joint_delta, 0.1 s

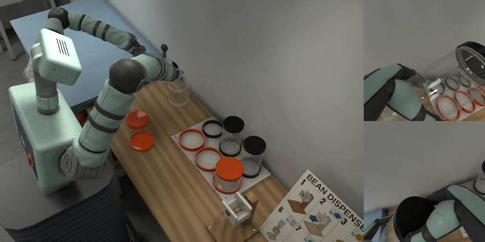R joints 160 37 -143 107 150 -8 110, 537 38 310, 8 85 -52, 77 -39 -51, 79, tips 17 -7 105, 17 86 105, 2 84 105. L joints 103 80 -96 111 140 -21 49, 532 113 241, -21 -85 -48, -97 11 22, 71, tips 12 4 104, 17 -81 106, 3 -79 107. Torso joints 191. Base. Camera 7 -872 1173, 37 57 -74, 84 -54 0

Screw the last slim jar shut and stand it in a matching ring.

R447523599398379299554484t504551496i499469503m500481498 L438487514539443734454485t500453496i500524501m502523496 B500500500
